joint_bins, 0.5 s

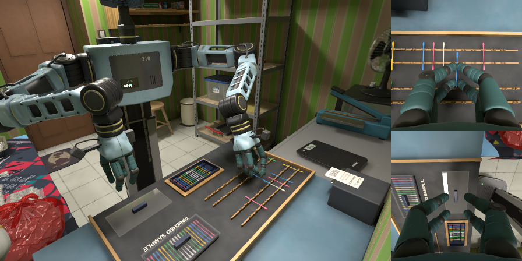R joints 74 45 -71 99 -100 100 40, 490 -191 146, 0 0 -100, -98 -21 0, 26, tips 19 -21 131, 19 21 131, -19 21 131, -19 -21 131. L joints 94 39 -113 95 -118 60 -10, 590 191 71, 45 9 -89, 21 -98 1, 0, tips 19 6 131, 19 -6 131, -19 -9 131, -19 8 131. Torso joints 712. Base. Camera 986 -249 492, -78 45 -43, 51 86 -4

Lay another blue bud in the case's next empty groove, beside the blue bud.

128 128 128 128 128 128 128 60 128 128 128 128 128 128 128 128 128 128 128 128 132 132 136 187 144 161 165 0 128 128 128 128 127 128 128 128 128 128 128 128 128 128 128 128
